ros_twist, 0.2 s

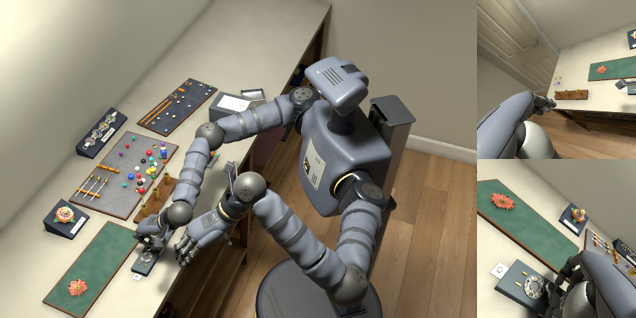R 647 2 44, 3 -2 -100, 79 -62 4, 6, tips 18 32 106, 18 61 109, 7 45 64, -10 42 57, -22 42 52. L 531 301 374, 0 0 -100, -100 0 0, 96, tips 15 12 123, 21 -106 124, 4 -106 125, -13 -107 122, -28 -104 102. Base. Camera 676 1073 1420, -20 -69 -69, -96 27 1

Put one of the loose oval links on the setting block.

right_twist: {linear: {x: 0.001, y: 0.001, z: -0.052}, angular: {x: 0.00, y: 0.00, z: 0.04}}
right_gripper: {position: 0.000}
right_thumb: {thumb_x: 0.000, thumb_y: 0.000, thumb_z: 0.000}
right_index: {index_x: 0.000, index_y: 0.000, index_z: 0.000}
right_middle: {middle_x: 0.000, middle_y: 0.000, middle_z: 0.000}
right_ring: {ring_x: 0.000, ring_y: 0.000, ring_z: 0.000}
right_little: {little_x: 0.000, little_y: 0.000, little_z: 0.000}
left_twist: {linear: {x: 0.000, y: 0.000, z: 0.000}, angular: {x: 0.00, y: 0.00, z: 0.00}}
left_gripper: {position: 0.096}
left_thumb: {thumb_x: 0.000, thumb_y: 0.000, thumb_z: 0.000}
left_index: {index_x: 0.000, index_y: 0.000, index_z: 0.000}
left_middle: {middle_x: 0.000, middle_y: 0.000, middle_z: 0.000}
left_ring: {ring_x: 0.000, ring_y: 0.000, ring_z: 0.000}
left_little: {little_x: 0.000, little_y: 0.000, little_z: 0.000}
cmd_vel: {linear: {x: 0.000, y: 0.000}, angular: {z: 0.00}}
